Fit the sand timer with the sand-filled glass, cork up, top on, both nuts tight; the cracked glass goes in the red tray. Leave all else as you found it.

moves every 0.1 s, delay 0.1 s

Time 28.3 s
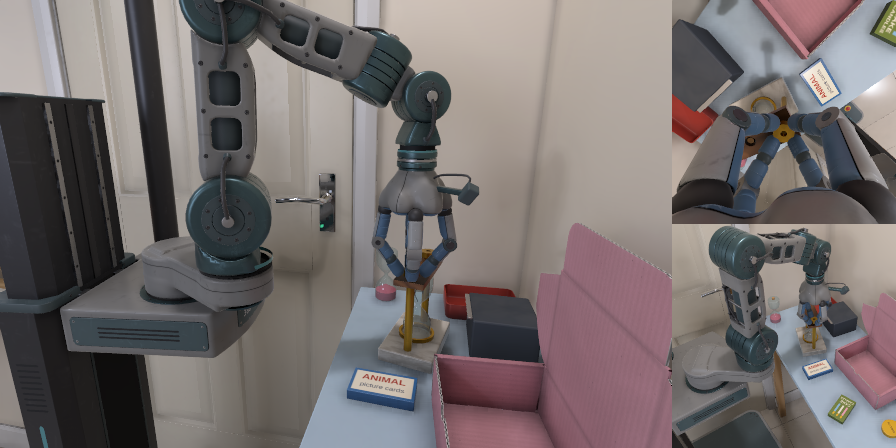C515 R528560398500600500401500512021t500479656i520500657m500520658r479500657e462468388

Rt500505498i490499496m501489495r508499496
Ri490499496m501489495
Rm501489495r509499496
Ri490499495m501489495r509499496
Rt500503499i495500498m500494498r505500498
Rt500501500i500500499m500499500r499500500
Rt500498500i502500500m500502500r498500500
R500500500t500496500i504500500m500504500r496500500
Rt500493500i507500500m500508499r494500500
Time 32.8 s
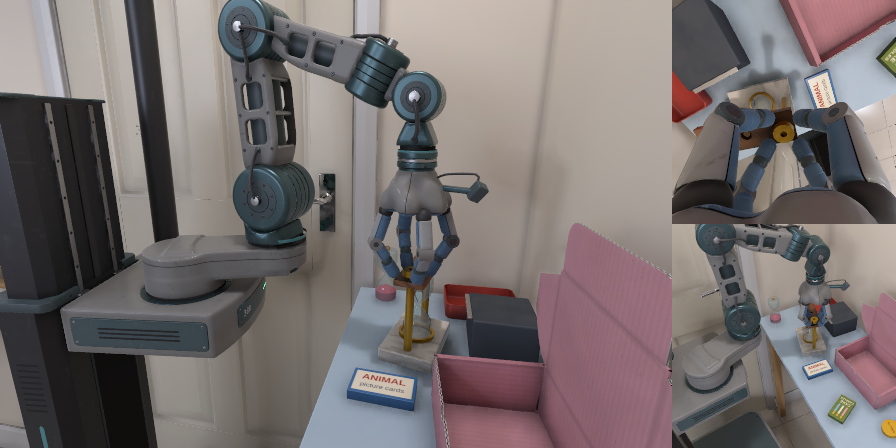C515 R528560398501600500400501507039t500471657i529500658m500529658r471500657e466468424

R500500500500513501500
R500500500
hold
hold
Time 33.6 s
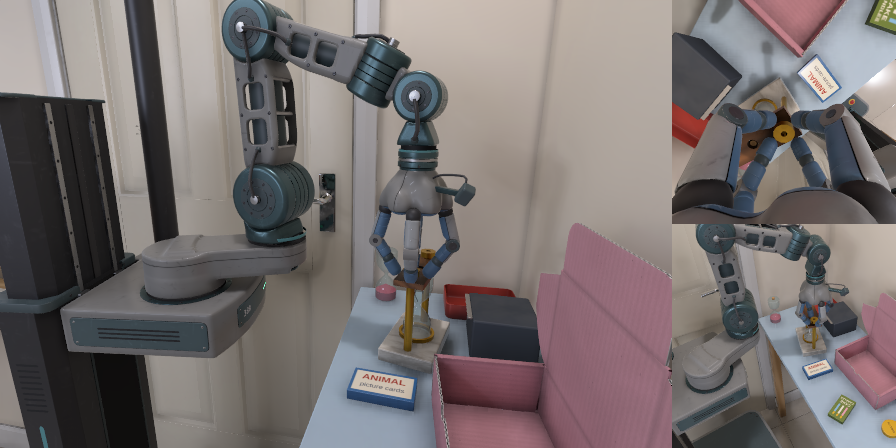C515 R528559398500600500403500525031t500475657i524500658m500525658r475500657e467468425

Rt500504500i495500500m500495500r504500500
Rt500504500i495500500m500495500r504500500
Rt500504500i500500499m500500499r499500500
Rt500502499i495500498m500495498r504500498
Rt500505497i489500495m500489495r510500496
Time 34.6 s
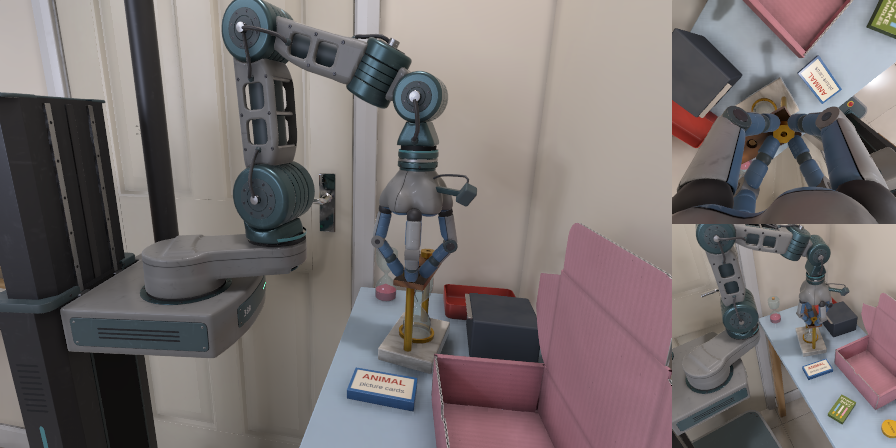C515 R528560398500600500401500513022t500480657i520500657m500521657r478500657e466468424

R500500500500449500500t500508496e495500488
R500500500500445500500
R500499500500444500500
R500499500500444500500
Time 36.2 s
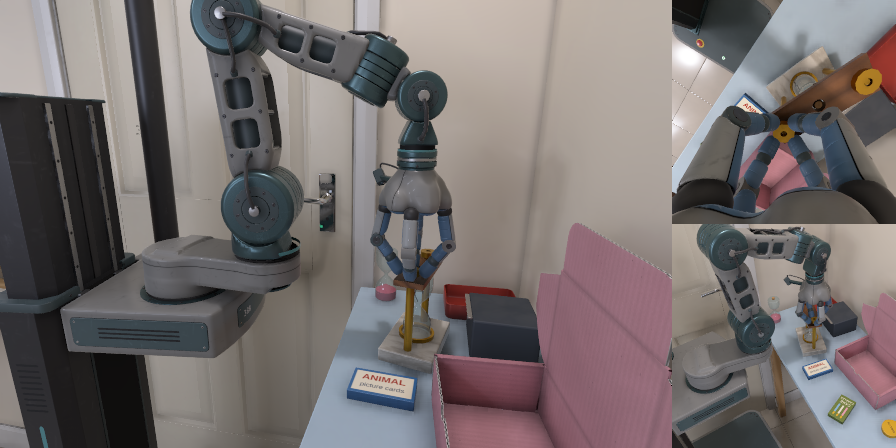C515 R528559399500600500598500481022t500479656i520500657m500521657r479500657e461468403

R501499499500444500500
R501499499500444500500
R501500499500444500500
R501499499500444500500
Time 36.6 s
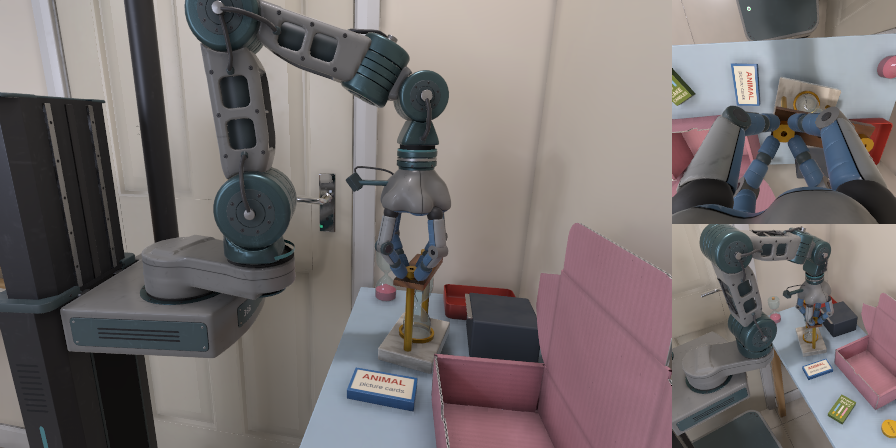C515 R528559399500600500581500558022t500479656i520500657m500521657r479500657e461468398

R501499499500444500500
R501500500500444500500
R501499500500444499500
R501499500500444499500
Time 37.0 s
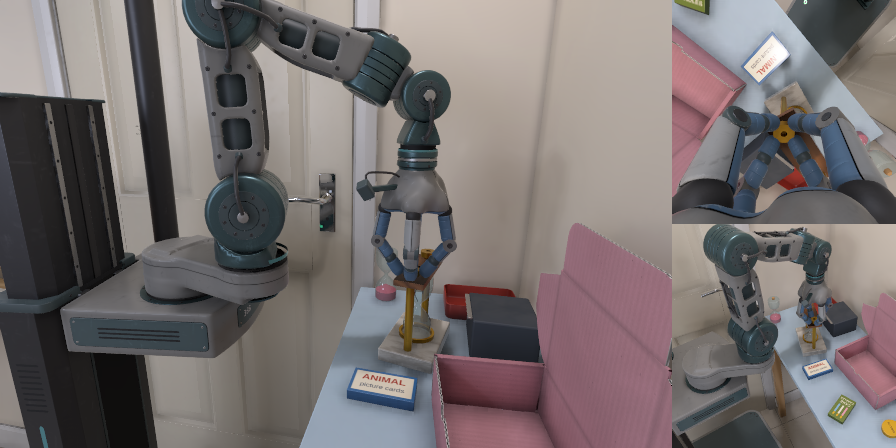C515 R528559398500600500503500600022t500479656i520500657m500521657r479500657e461468393

R501500500500445500500
R501500500500449500500
R500499500500454500500
R500499500500460499500
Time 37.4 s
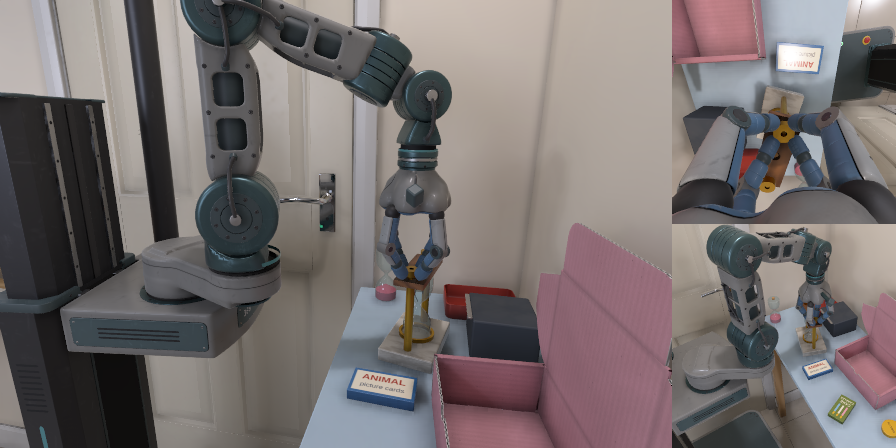C515 R528559398500600500433500574022t500479656i520500657m500521657r479500657e462468390

R500500500500465499500
R500500500500471500500
R500499500500477500500
R500500500500483500500
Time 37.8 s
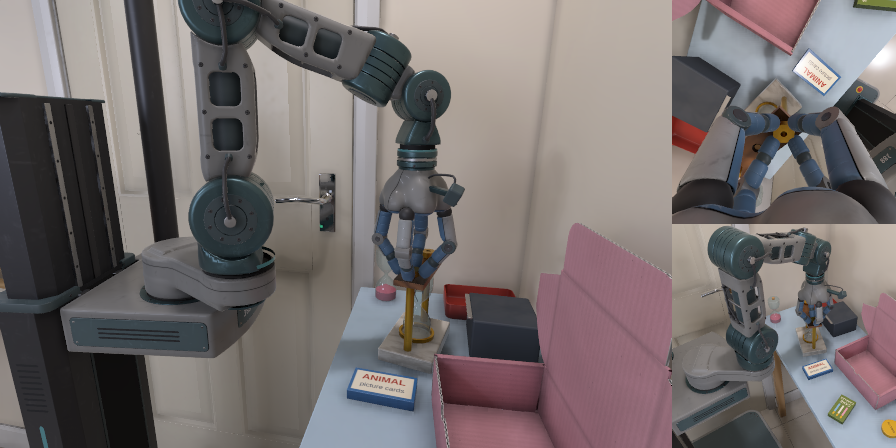C515 R528559398500600500406500534022t500479656i520500657m500521657r479500657e462468388

R500500500500487500500
R500499500500493500500
hold
R500497500
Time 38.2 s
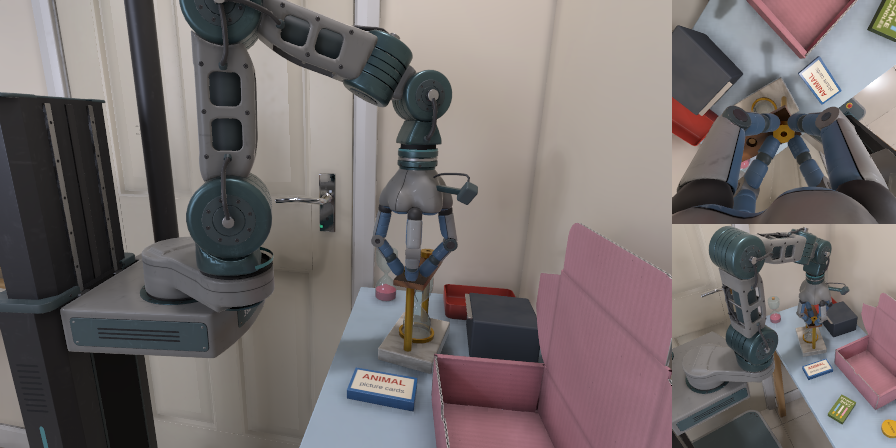C515 R528559398500600500402500519022t500479656i520500657m500521657r479500657e462468388

R500495500
R500492500
R500491500
R500494500
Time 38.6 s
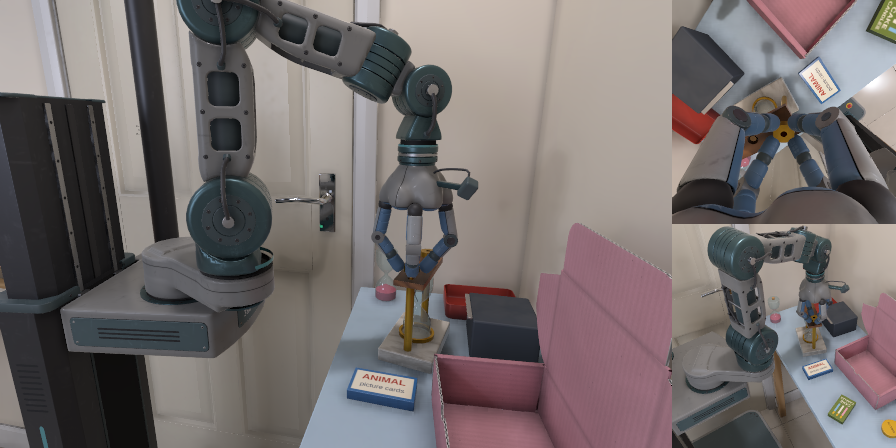C515 R528557398500600500402500519022t500479656i520500657m500521657r479500657e461468388

hold
hold
R500497500500509500500
R499493499500520500500
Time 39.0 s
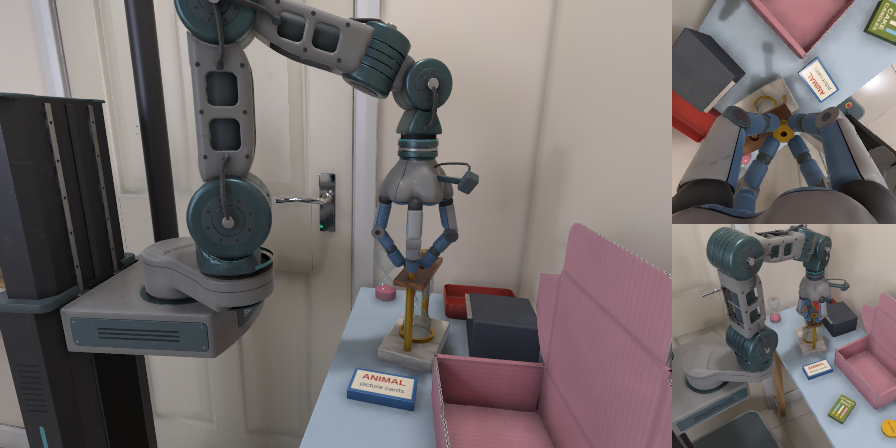C515 R528556398500600500402500519022t500479656i520500657m500521657r479500657e461468388

R498492497500534500500
R497494494500546500500
R494496490500553500500
R492498486500554501500
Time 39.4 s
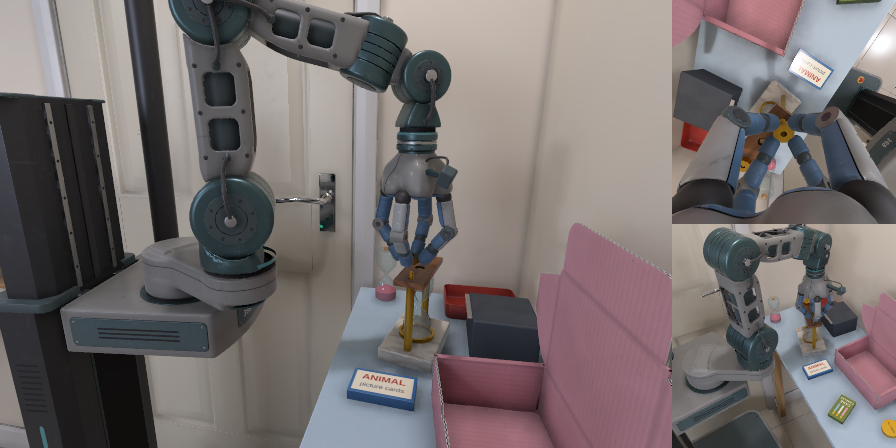C515 R527553397501600500427500568022t500479656i520500657m500521657r479500657e457468389

R489502481500554501500
R487505477500555500500t500507497m500485493r515500493
R484508473500555500500
R483511471500554500500
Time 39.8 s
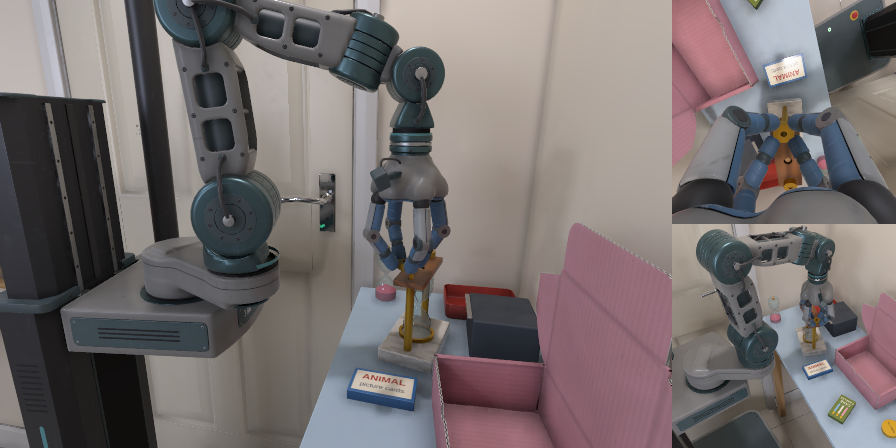C515 R522554388501600500498500600022t500479656i520500657m500521657r479500657e452468390

R483516472500554501500
R484520474500554501500
R485524476499554500500
R485527477499554500500
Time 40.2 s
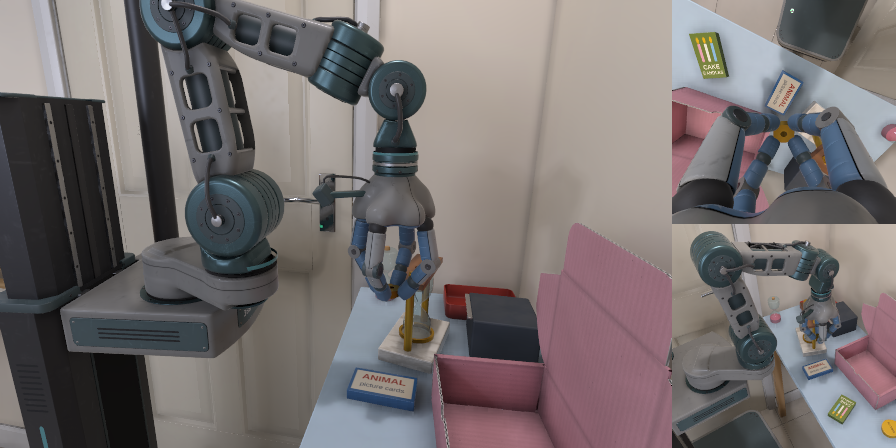C515 R515561377500600501570500571022t500479656i520500657m500521657r479500657e451469392

R485529478500555500500
R486530480500554500500
R489528483500547500500e513498493
R491525487499541500500e507498477
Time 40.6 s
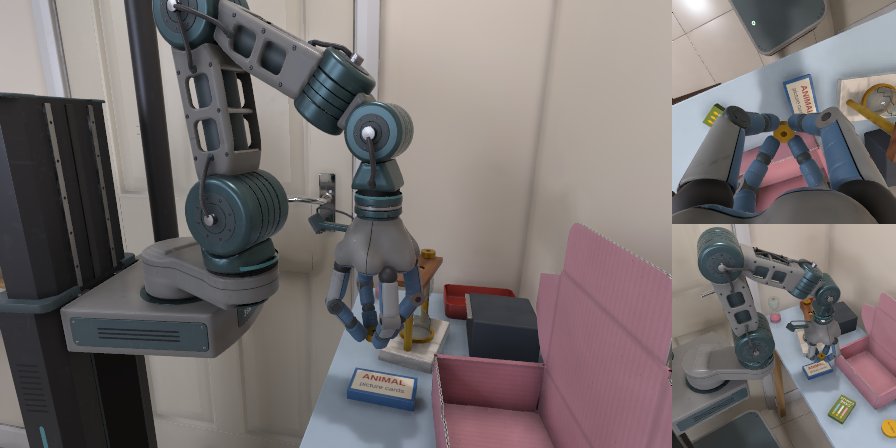C515 R509574368500600501600500501022t500479656i520500657m500521657r479500657e456468392

R491524487499539500500e504498468
R490527486500545500500e508500468
R491530487500551500500e513502471
R492530490500552499500e517504476
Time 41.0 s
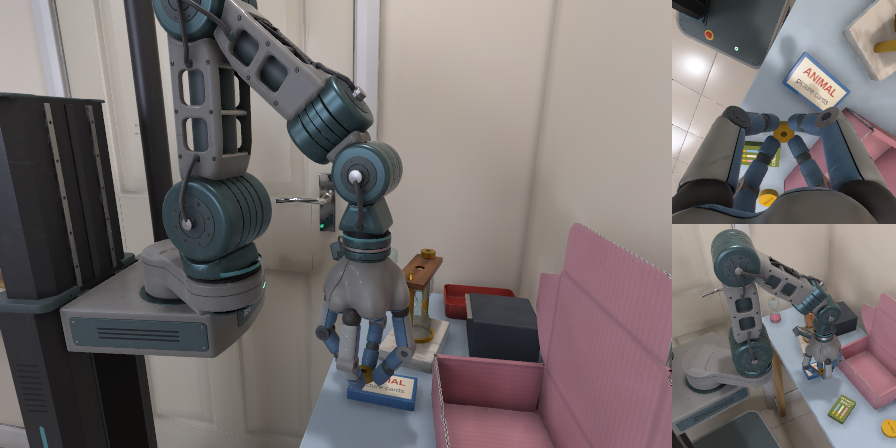C515 R506585362499600500581500442022t500479656i520500657m500521657r479500657e461468379

R494527492500547499500e518505482
R496522496500533499500e517506487
R499518498500518500500e514506490
R500512500500507500500e509505493
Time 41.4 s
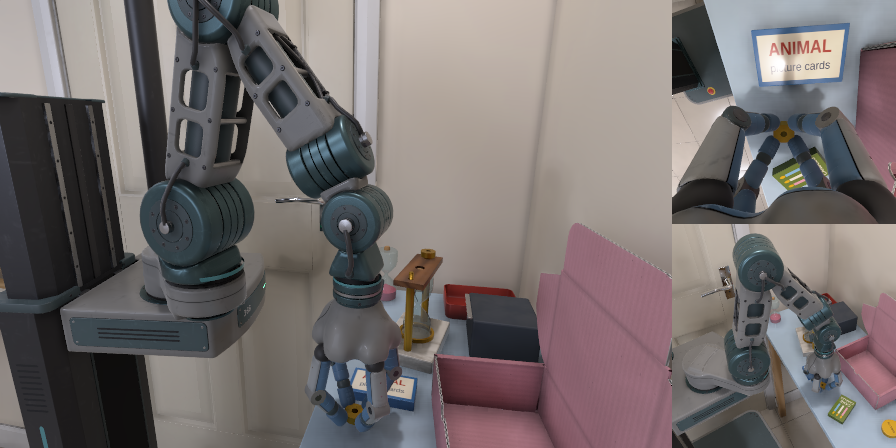C515 R504596359500600500536500407022t500479656i520500657m500521657r479500657e468471373

R500507500e505503495
R500503500500500499500
hold
hold
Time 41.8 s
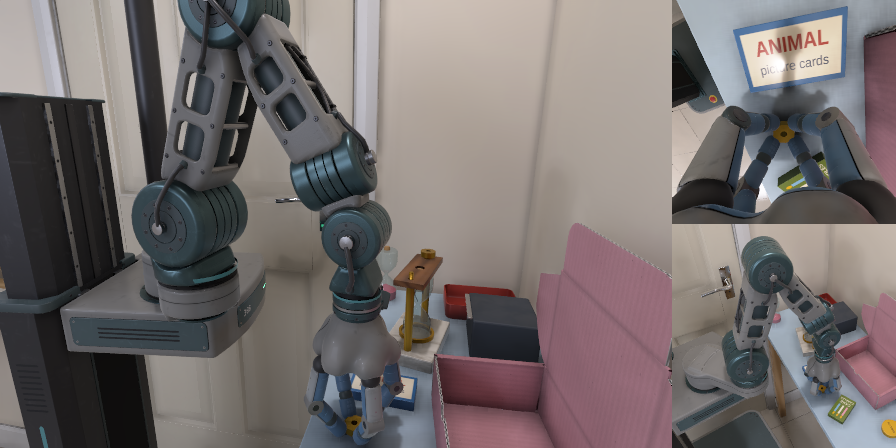C515 R504599359500600500532500405022t500479656i520500657m500521657r479500657e470471371

Rt500505498i489500495m500489495r511500495
Rt500501500i497500499m500497499r503500499
Rt500499500i501500500m500501500r499500500
Rt500497500i503500500m500503500r497500500
Rt500495500i506500500m500506500r495500500
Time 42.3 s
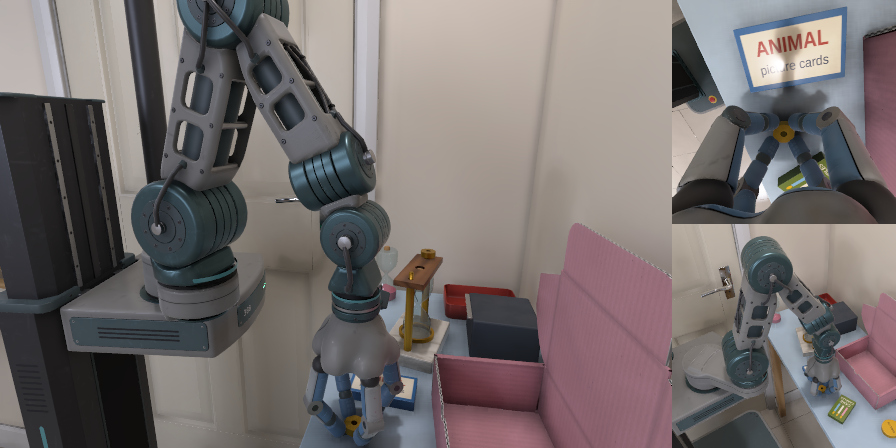C515 R504599359500600500532500405026t500477657i522500658m500523658r477500657e470471371

Rt500492500i509500500m500508500r493500500
Rt500495500i507500500m500506500r495500500
Ri503500500m500503500
R500498500t500500501
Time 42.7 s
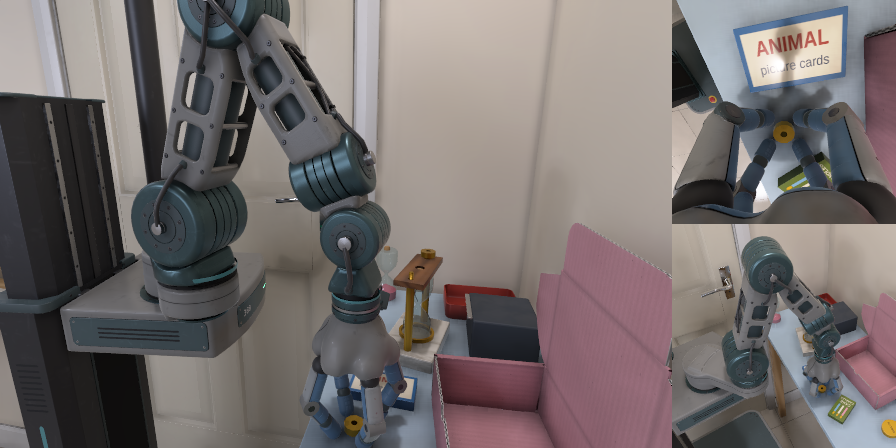C515 R504599359500600500533500405039t500471657i530500658m500530658r471500657e470471371

R500493500
R500485501e482497502
R501476502500501500500e472495503
R501467505500502500500e465494505
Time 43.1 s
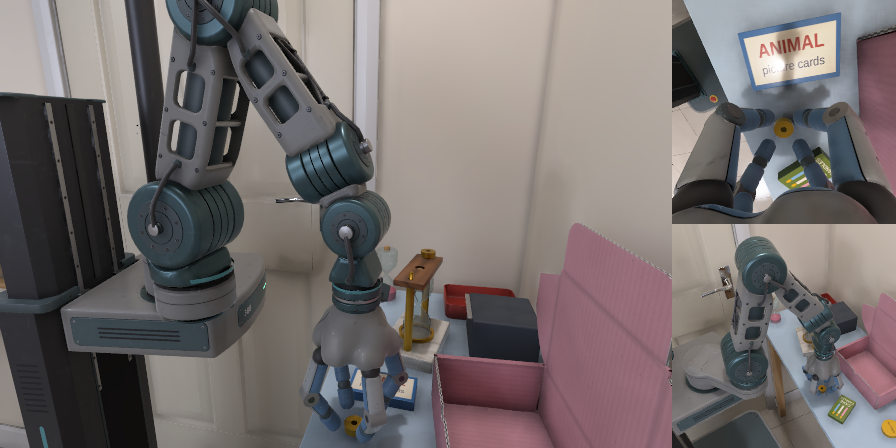C515 R504593360500600500532500405040t500471658i529500658m500530658r470500657e463470373

R504459511500504500500e462494506
R506453518500507500500e463495507
R508452525501509500500
R510453530501511501500
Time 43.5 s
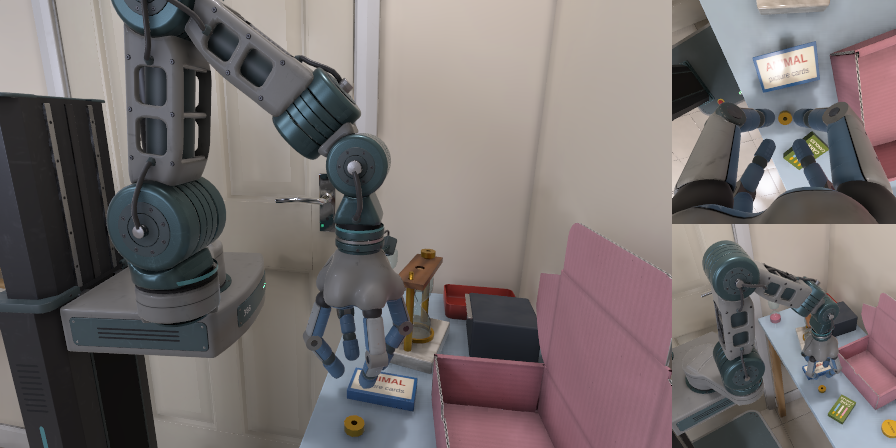C515 R506574366501600500523499403039t500471658i529500658m500530658r470500657e447468376

R512456534500513501500
R514459536500515501500
R516463539501519501500
R520467542501523501500
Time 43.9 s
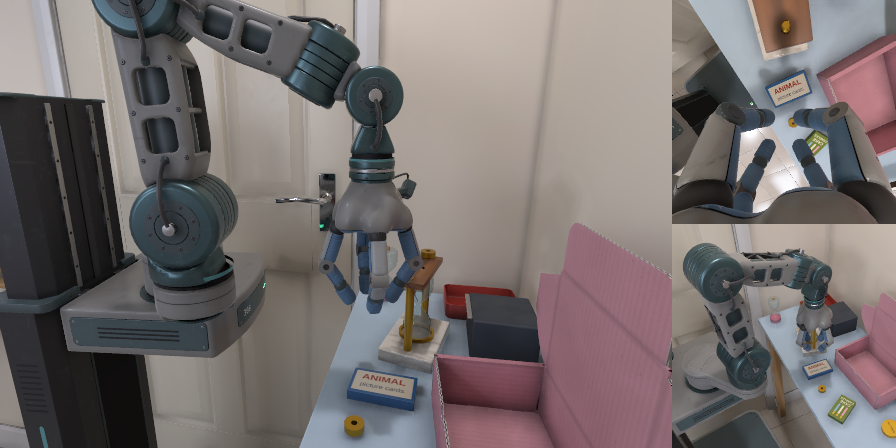C515 R510559379501600499505499400039t500471658i529500658m500530658r470500657e443468378

R525473544501528500500
R528479546500533500500
R531487546500538501500
R533493546501541501500
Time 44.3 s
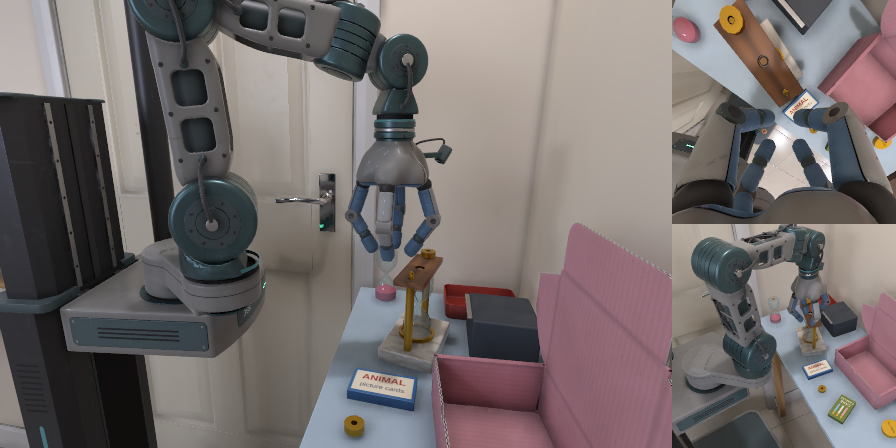C515 R521548397500600500463500407039t500471658i529500658m500530658r470500657e450468382

R535497545501544500500
R532499540500543499500
R522501528500532499500
R512501515500521499500
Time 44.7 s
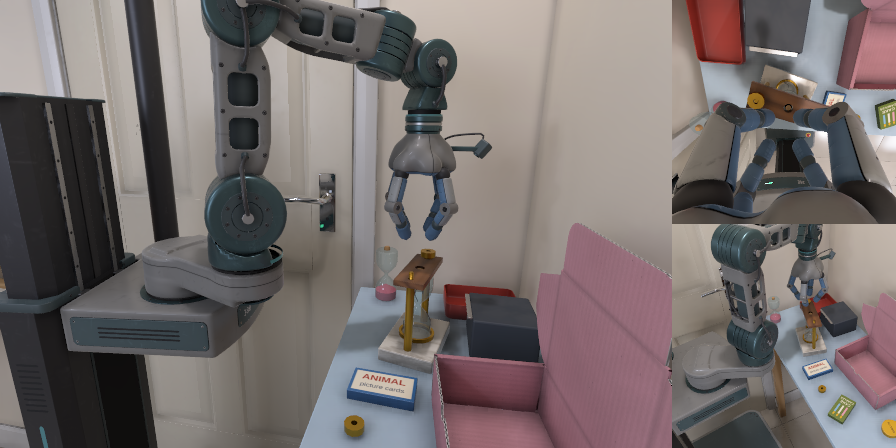C515 R535547416500600500414500449039t500471658i529500658m500530658r470500657e468468394

R508501508500515500500e505500519
R508501508500513500500e500500533
R507502511500512500500e498500540
R506501510500513499500e499500541
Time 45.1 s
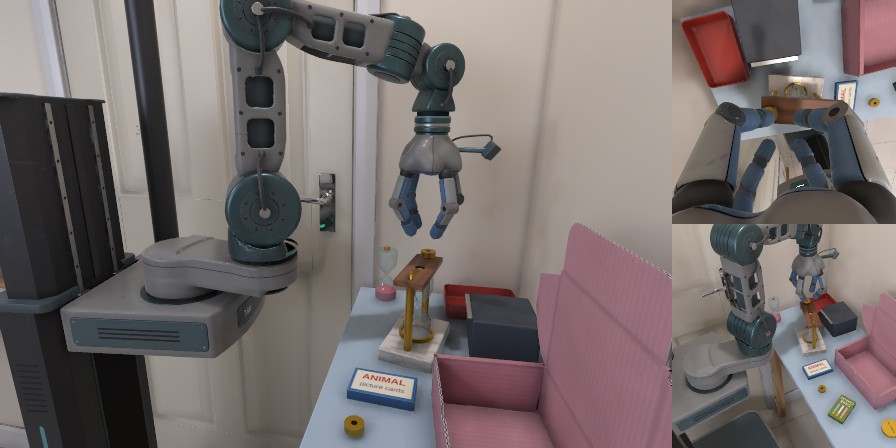C515 R539547420500600500405500467039t500471658i529500658m500530658r470500657e469468405

R505501507500514499500e501500542
R505503507499514500500e502500543
R504503506499515500500e503500543
R503503504499516500500e505500543
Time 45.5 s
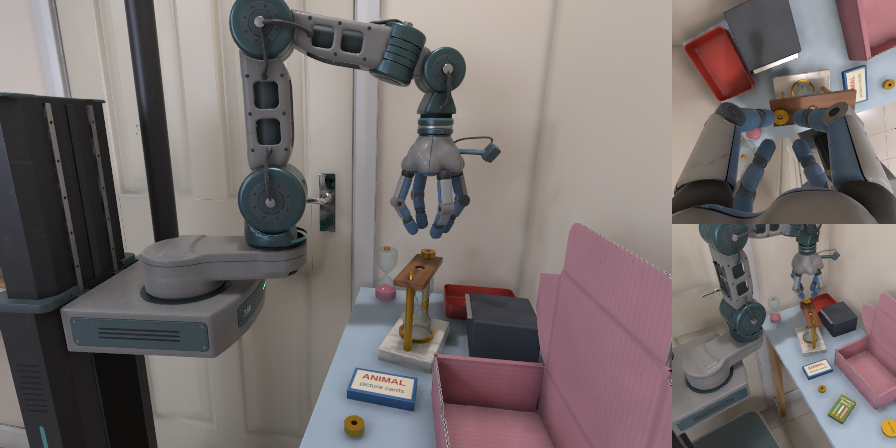C515 R541548423500600501401500488039t500471658i529500658m500530658r470500657e470468423

R502504503499514500500e506500540
R501508501499508500500e505501526
R500511499499503500500e503501511
hold
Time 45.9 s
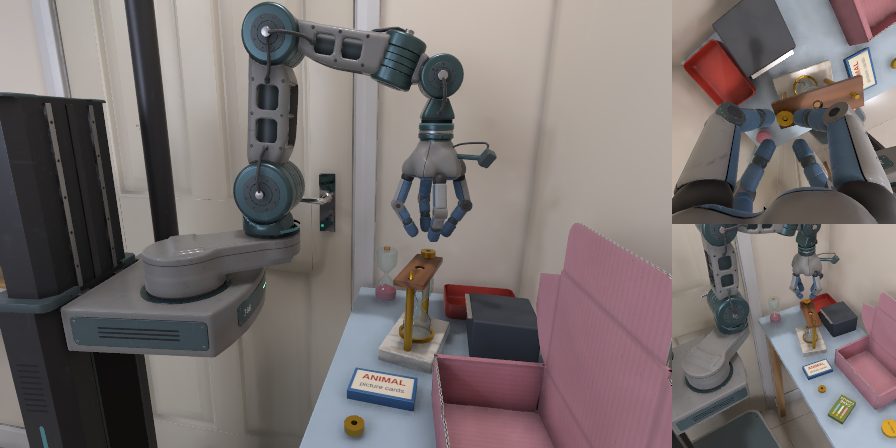C515 R541551424500600501400500501039t500471658i529500658m500530658r470500657e472468433

R500502500
hold
hold
R500501499
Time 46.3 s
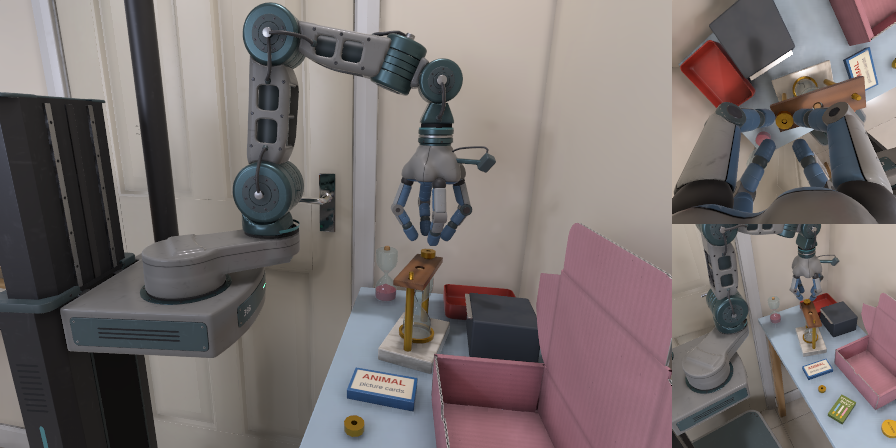C515 R541552424500600500400500501039t500471658i529500658m500530658r470500657e472468434

R500504499
R500509500
R500514500
R499516500
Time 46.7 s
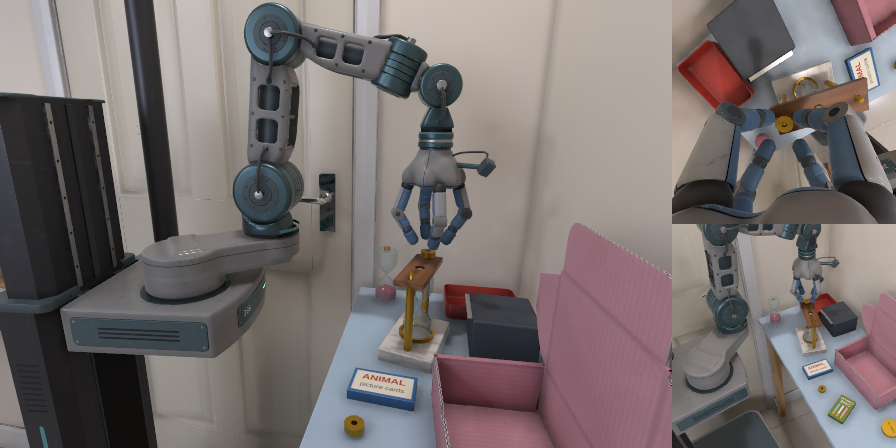C515 R541555424500600500400500501039t500471658i529500658m500530658r470500657e473468434

R499514500
R499510500
R500505500
hold
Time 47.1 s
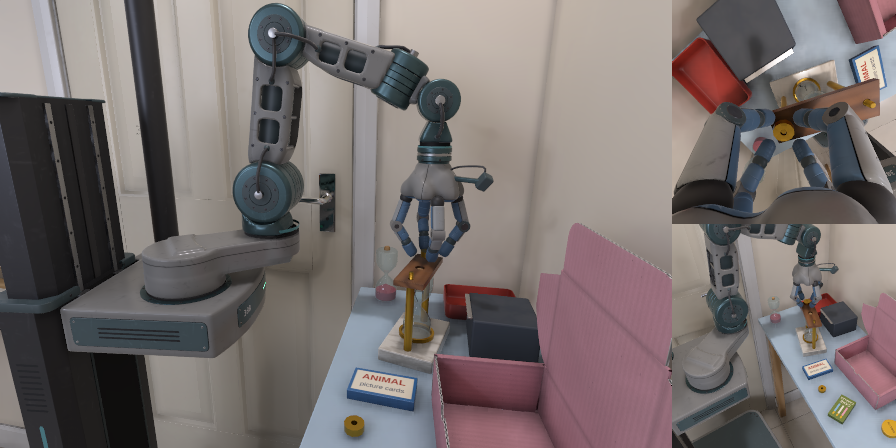C515 R541560424500600500400500501039t500471658i529500658m500530658r470500657e475468434

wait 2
Rt500506500i495500500m500494500r504500500
hold
Rt500506500i495500500m500494500r504500500
Rt500506500i495500500m500494500r504500500
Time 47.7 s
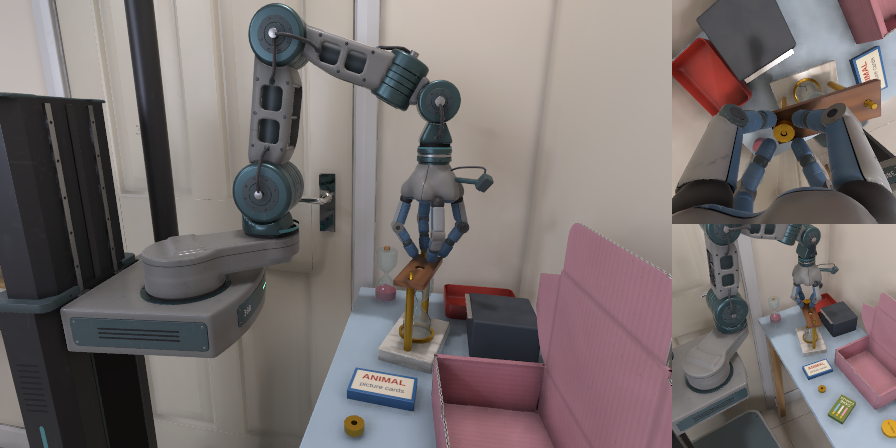C515 R541560424500600500400500501030t500476658i526500658m500525658r473500657e475468434

Rt500506500i495500500m500494500r504500500
Rt500501500i495500500m500494500r504500501
Rt500500499i495500500m500499499r504500500
Ri499500500r505500500
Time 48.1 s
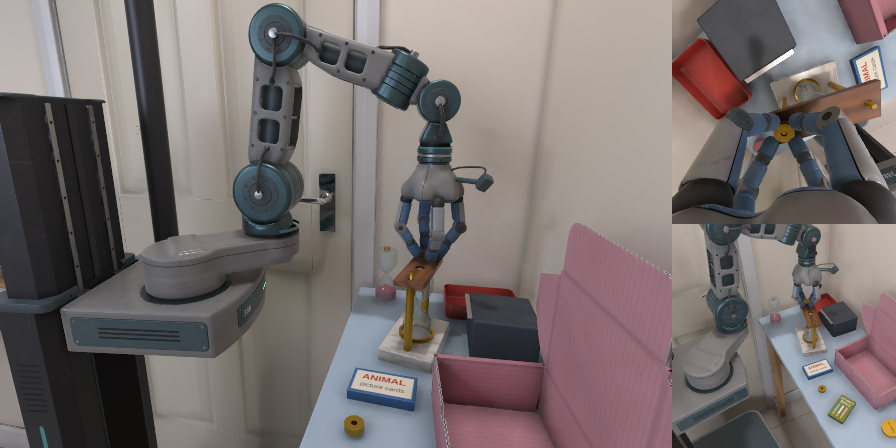C515 R541560423500600500400500501023t500479659i521500658m500521659r478500658e475468434

Rt500503499i497500499m500496498r502500499
Rt500507498i492500496m500489496r507500497
Rt500510496i487500493m500485494r511500494
Ri487500494
R500500500500493500500m500487494
R500500500500480500500
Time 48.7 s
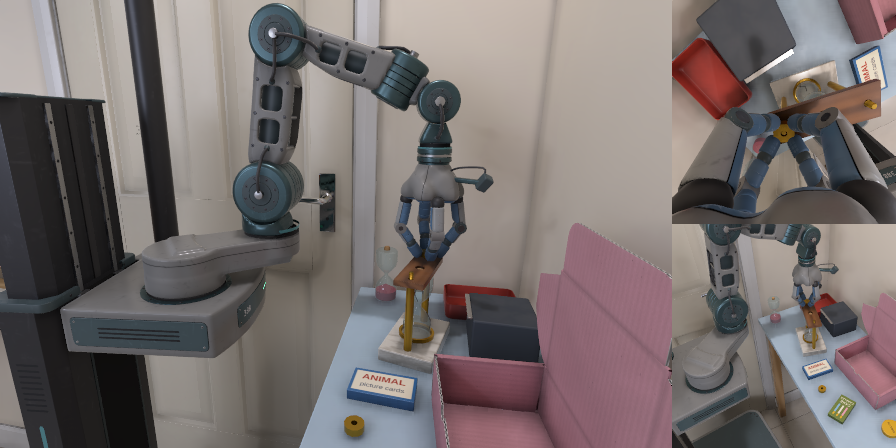C515 R541560423500600500400500498020t500480658i520500658m500520658r480500657e475468434

R500500500500466500500
R500500500500452500500
R500500500500444500500t500510495i486500493m500485493r512500494
R500500500500442500500i484500492m500483492r514500493
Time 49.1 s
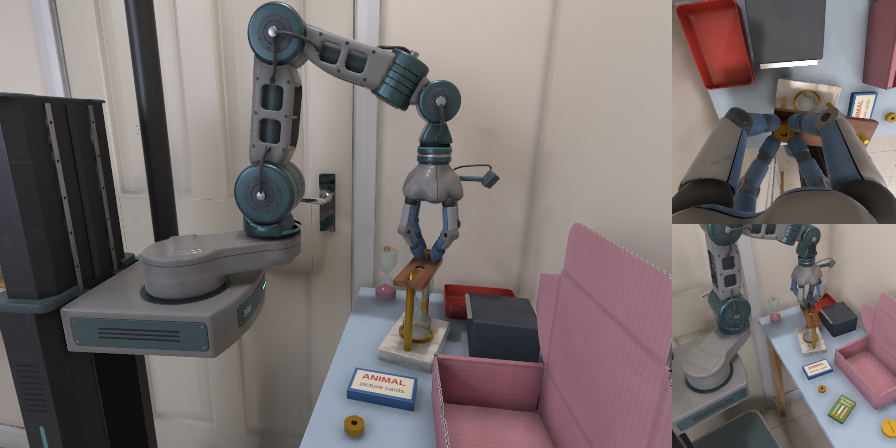C515 R541560424500600500421500439020t500480658i520500658m500520658r480500657e475468432

R500500500500442500500t500511495r515500493
R500499500501441500500
R500499500501441500500
R500500500500441500500
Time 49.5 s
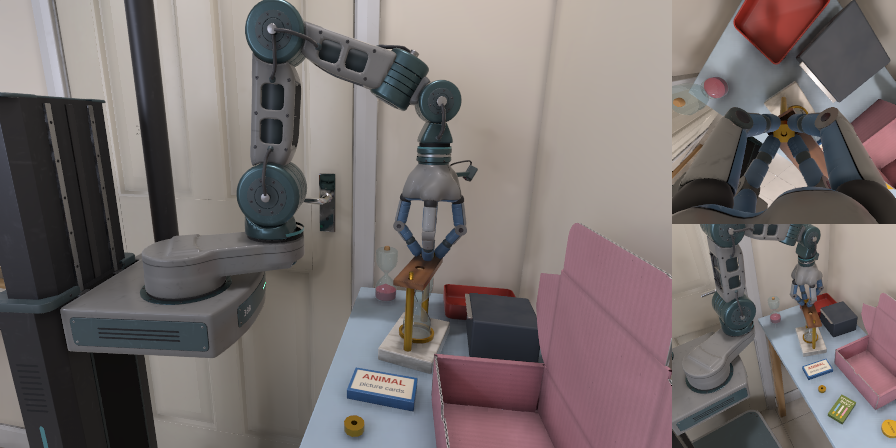C515 R541560424500600500494500400020t500480657i520500657m500520658r480500657e474468427

R500500500500442500500
R500499500500442500500
R500499500500441500500
R500500500500441500500
